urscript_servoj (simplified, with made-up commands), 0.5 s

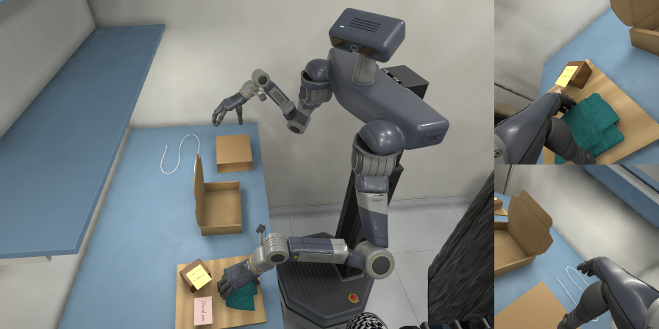R joints 88 35 -47 123 58 -91 -14, 410 -353 219, 25 4 -97, 95 16 25, 96, tips 15 -12 123, 21 106 124, 4 106 125, -13 107 122, -28 104 102. L joints 72 36 -78 95 32 -64 6, 512 289 25, 0 0 -100, -100 10 0, 96, tips 15 12 123, 21 -104 124, 4 -104 125, -12 -103 121, -28 -100 104. Torso joints 634. Base. Camera 576 809 1026, -15 -73 -67, -97 23 -3
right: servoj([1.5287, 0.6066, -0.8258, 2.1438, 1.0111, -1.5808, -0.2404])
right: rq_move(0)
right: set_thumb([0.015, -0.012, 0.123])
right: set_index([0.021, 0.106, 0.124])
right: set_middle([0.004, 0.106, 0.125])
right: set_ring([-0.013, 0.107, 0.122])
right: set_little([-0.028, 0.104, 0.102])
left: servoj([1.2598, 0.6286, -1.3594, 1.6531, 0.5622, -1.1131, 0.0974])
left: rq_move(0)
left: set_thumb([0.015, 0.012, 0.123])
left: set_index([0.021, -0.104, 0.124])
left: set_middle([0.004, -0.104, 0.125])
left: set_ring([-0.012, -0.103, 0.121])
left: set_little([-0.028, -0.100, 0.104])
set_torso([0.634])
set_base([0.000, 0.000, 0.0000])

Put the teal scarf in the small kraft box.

right: servoj([1.5278, 0.6090, -0.8245, 2.1448, 1.0127, -1.5820, -0.2379])
left: servoj([1.2945, 0.6219, -1.3864, 1.6727, 0.5612, -1.1120, 0.0943])
left: rq_move(77)
left: set_thumb([0.013, -0.013, 0.128])
left: set_index([0.021, -0.092, 0.128])
left: set_middle([0.005, -0.091, 0.126])
left: set_ring([-0.012, -0.097, 0.122])
left: set_little([-0.028, -0.100, 0.105])
set_base([0.000, 0.000, 0.0001])
